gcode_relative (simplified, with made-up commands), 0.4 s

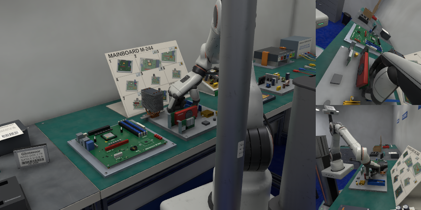R 557 -141 -2, 0 0 -100, 17 99 0, 8, tips 24 46 155, 25 87 156, 9 62 105, -14 57 94, -30 56 84. Base. Camera -427 494 534, 82 -43 -38, -48 -88 -4

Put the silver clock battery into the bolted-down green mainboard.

G91 G1 X-0.1 Y-0.5 Z-0.5 A0.7 B-0.3 C0.0 S3.9
M100 (thumb) 0.1 5.3 -0.2
M100 (index) 0.9 -5.3 0.1
